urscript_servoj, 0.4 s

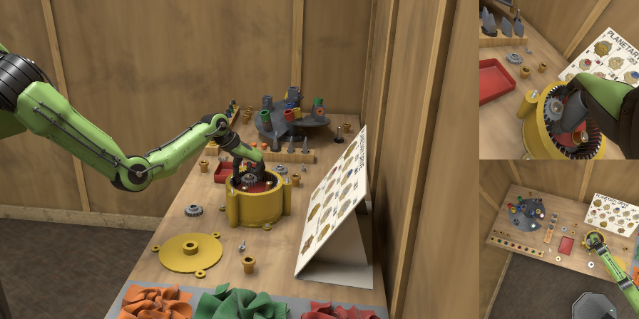R joints 30 22 76 -75 36, 623 -384 101, 2 3 -100, 76 -65 0, 37, tips 15 11 125, 15 82 125, 7 45 63, -10 44 55. Torso joints 739. Base. Camera -360 -1190 782, 68 59 -44, 64 -77 -2
servoj([0.5210, 0.3793, 1.3183, -1.3086, 0.6212])
rq_move(156)
set_thumb([0.015, 0.011, 0.125])
set_index([0.015, 0.082, 0.125])
set_middle([0.007, 0.045, 0.063])
set_ring([-0.010, 0.044, 0.055])
set_torso([0.739])
set_base([0.000, 0.000, 0.0000])

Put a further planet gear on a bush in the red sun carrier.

servoj([0.5063, 0.4116, 1.5409, -1.5352, 0.6577])
rq_move(157)
set_thumb([0.016, 0.011, 0.125])
set_middle([0.007, 0.043, 0.070])
set_ring([-0.010, 0.041, 0.061])
set_base([0.000, 0.000, 0.0006])
